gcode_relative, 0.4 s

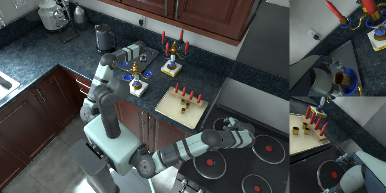R 580 -364 151, -12 23 -97, 90 44 0, 74, tips 12 -4 104, 20 83 105, 5 83 105, -8 34 55. L 634 350 241, -1 0 -100, -77 -63 0, 11, tips -2 -22 105, 28 -53 105, 5 -37 59, -8 -35 52. Base. Camera -175 -429 1212, 45 43 -78, 68 -74 -1

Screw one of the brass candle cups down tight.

T1 G91 G1 X-0.1 Y0.0 Z0.0 A0.0 B0.0 C0.0 S74.4
T2 G91 G1 X-0.3 Y-0.4 Z-0.2 A0.0 B0.0 C0.0 S16.5
T2 M100 (thumb) 5.1 0.4 0.5
T2 M100 (index) -4.8 -2.3 0.5
T2 M100 (middle) 0.0 0.0 0.9
T2 M100 (ring) 0.0 0.0 1.3
